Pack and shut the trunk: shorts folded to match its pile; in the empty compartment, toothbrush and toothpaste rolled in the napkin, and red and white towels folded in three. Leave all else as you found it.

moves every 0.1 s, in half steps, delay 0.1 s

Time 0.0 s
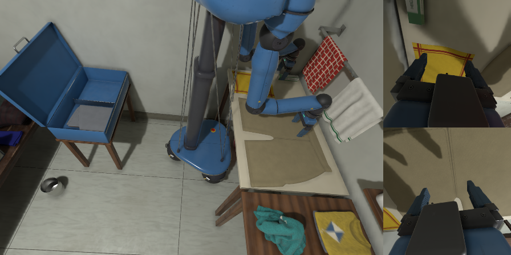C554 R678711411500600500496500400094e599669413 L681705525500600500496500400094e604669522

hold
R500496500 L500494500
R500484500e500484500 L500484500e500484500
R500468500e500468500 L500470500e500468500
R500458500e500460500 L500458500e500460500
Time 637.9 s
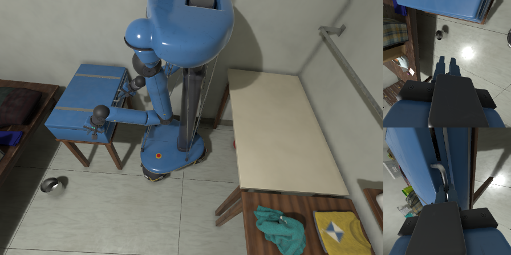C554 R396762498429570502570571498010e503704540 L383735398450586502586550497014e485709417

R504506500
R504506500
R504504500
R504504500
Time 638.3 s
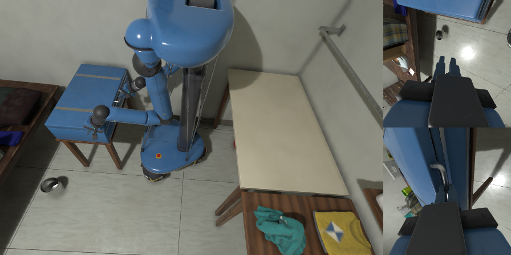C554 R396765498429570503570572498010e502704540 L383735398450586502586550497014e485709417

hold
hold
R503500501499502498518
hold
hold
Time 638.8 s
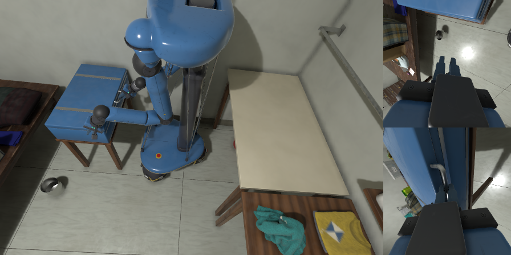C554 R396765498428570503570572498010e502704540 L383735398450586502586550497014e485709417

R503498501
R506490499
R515484499
R518480500
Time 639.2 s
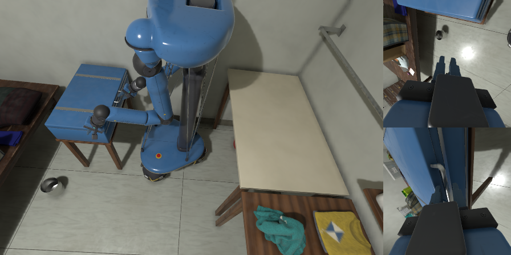C554 R398763498429570503570571497028e503703542 L383735398450586502586550497014e485709417

R518480500
R517482498
R518480500
R516464510501500493500
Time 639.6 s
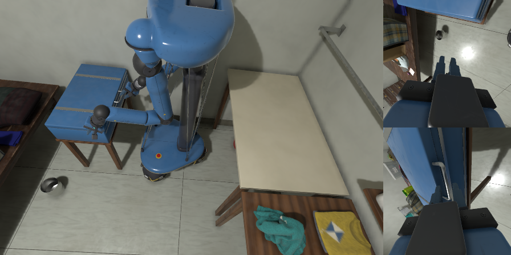C554 R402759498429570503570571497028e505701546 L383735398450586502586550497014e485709417

R515452521500500487500
R512448525499500485500
R512446525499500485500
R512444525499500485500
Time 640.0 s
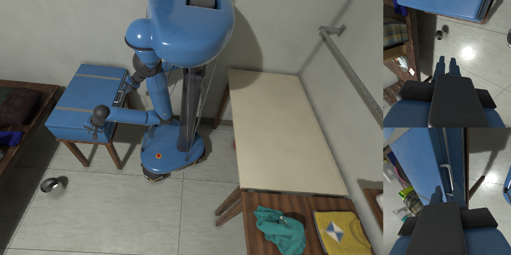C554 R405747503437578502578563497028e511699543 L383735398450586502586550497014e485709417

R512450523499500485500
R507470514500500491500
hold
R500500500
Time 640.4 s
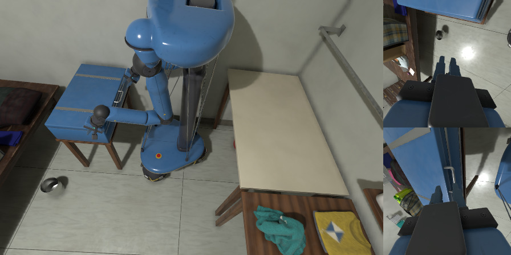C554 R407740507443582502582557497028e513699539 L383735397450586502586550497014e485709417

hold
R500498500500500500540 L500498500500500500540
R500488504500500500540 L503488496500500500540
R497478508500500500540 L504478496500500500540
R497476508500500500540 L506476495500500500540
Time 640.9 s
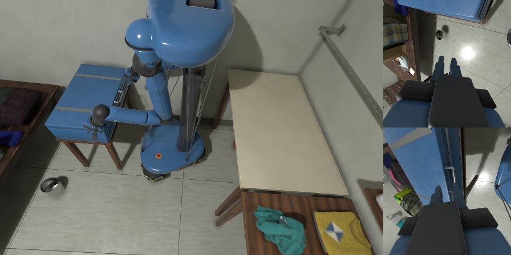C554 R407738507443582502582557497040e513700538 L383732397450586502586550497032e485709417

R497476508500500500540 L505476493500500500540
R497474508500500500540 L505474493500500500540
R498474510 L504474494500500500540
R497474508 L504474496
